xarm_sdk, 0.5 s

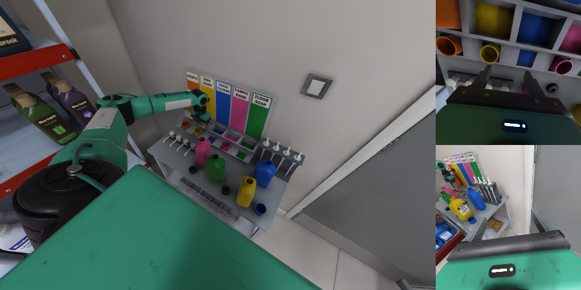R 366 -383 253, 79 54 -30, 56 -83 0, 100. L 633 493 103, 0 0 -100, -2 -100 0, 74. Base. Camera 117 42 738, 54 35 -76, 55 -84 0
right.set_servo_cartesian([366.5, -382.8, 253.2, -179.3, -72.6, 33.7])
right.set_gripper_position(773)
left.set_servo_cartesian([633.3, 493.4, 102.6, -179.8, -0.1, -1.0])
left.set_gripper_position(574)
base.move(0.0, 0.0, 0.0)

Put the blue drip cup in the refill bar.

right.set_servo_cartesian([366.8, -382.9, 253.1, -179.1, -72.6, 33.5])
left.set_servo_cartesian([597.3, 370.4, 125.7, -179.9, -0.2, -4.3])
base.move(0.1, 0.0, 0.0)
